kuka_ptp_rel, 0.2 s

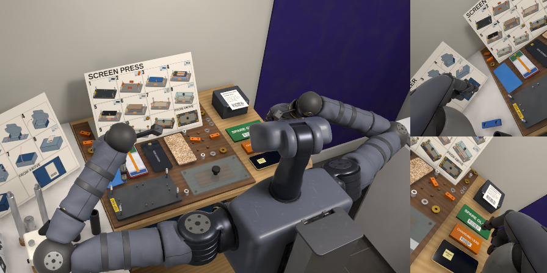R joints 65 73 -44 139 69 -91 58, 423 -268 215, 0 0 -100, 100 0 0, 72, tips 15 -12 123, 16 105 124, 6 44 75, -10 40 67, -21 39 59. L joints 85 78 -43 131 88 -100 49, 399 312 321, 0 0 -100, -100 0 0, 96, tips 15 12 123, 21 -106 124, 4 -106 125, -13 -107 122, -28 -104 102. Torso joints 638. Base. Camera -503 586 1311, 62 -38 -68, -46 -88 7

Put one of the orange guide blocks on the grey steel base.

R: PTP_REL {A1 0.08, A2 -0.20, A3 -0.04, A4 -0.01, A5 -0.06, A6 -0.19, A7 0.07}
R: GRIP(72.2)
L: PTP_REL {A1 -0.09, A2 0.16, A3 -0.01, A4 -0.05, A5 0.01, A6 0.16, A7 -0.14}
SET_base({forward 33.3, left 1.7, turn_left 6.36})
